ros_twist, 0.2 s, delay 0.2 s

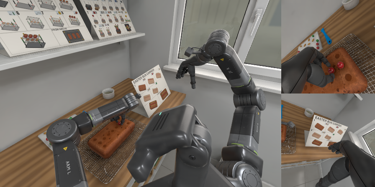R 422 -278 389, 0 0 -100, 100 0 0, 96, tips 15 -12 123, 21 106 124, 4 106 125, -13 107 122, -28 104 102. L 566 40 107, 0 0 -100, -81 -59 0, 12, tips 15 -28 124, 15 -65 125, 7 -45 63, -10 -42 57, -22 -42 51. Base. Camera -51 145 679, 79 -32 -52, -37 -93 0

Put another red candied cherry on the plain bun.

right_twist: {linear: {x: 0.000, y: -0.002, z: -0.001}, angular: {x: 0.00, y: 0.00, z: 0.00}}
right_gripper: {position: 0.096}
right_thumb: {thumb_x: 0.000, thumb_y: 0.000, thumb_z: 0.000}
right_index: {index_x: 0.000, index_y: 0.000, index_z: 0.000}
right_middle: {middle_x: 0.000, middle_y: 0.000, middle_z: 0.000}
right_ring: {ring_x: 0.000, ring_y: 0.000, ring_z: 0.000}
right_little: {little_x: 0.000, little_y: 0.000, little_z: 0.000}
left_twist: {linear: {x: 0.036, y: 0.158, z: 0.070}, angular: {x: 0.00, y: 0.00, z: 0.00}}
left_gripper: {position: 0.027}
left_thumb: {thumb_x: 0.000, thumb_y: 0.000, thumb_z: 0.000}
left_index: {index_x: 0.000, index_y: 0.000, index_z: 0.000}
left_middle: {middle_x: -0.001, middle_y: 0.000, middle_z: 0.014}
left_ring: {ring_x: 0.000, ring_y: 0.000, ring_z: 0.000}
left_little: {little_x: 0.000, little_y: 0.000, little_z: 0.000}
cmd_vel: {linear: {x: 0.000, y: 0.000}, angular: {z: 0.00}}
